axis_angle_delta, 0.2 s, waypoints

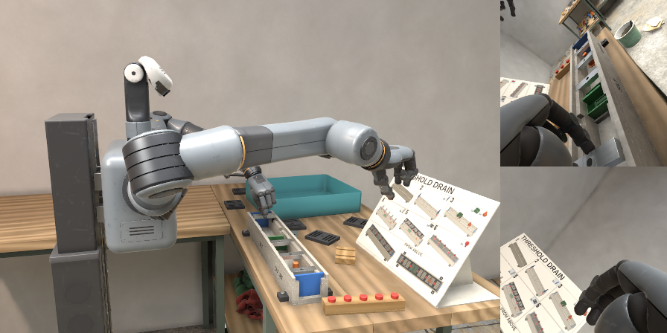R 589 -343 329, 45 22 -87, 79 37 50, 31, tips 17 23 124, 26 71 124, 6 70 124, -13 40 66. L 464 229 91, 21 -7 -98, -19 98 -11, 8, tips 16 -30 124, 25 -63 125, 6 -45 66, -13 -43 58. Base. Camera 56 -1111 565, 25 94 -21, 97 -25 0

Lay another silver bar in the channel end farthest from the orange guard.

right position: 0.0 0.0 0.0; thumb: 0.0 0.0 0.0; index: -0.1 -0.1 0.0; middle: 0.0 0.0 0.0; ring: 0.0 0.0 0.0
left position: 0.0 0.0 -0.6; rotation: 0.84 -0.53 -0.12 0.1; gripper: 0.0; thumb: 0.1 -0.7 -0.2; index: -0.1 0.6 -0.2; middle: 0.0 0.0 0.0; ring: 0.0 0.0 0.0
base: 0.0 0.0 0.0
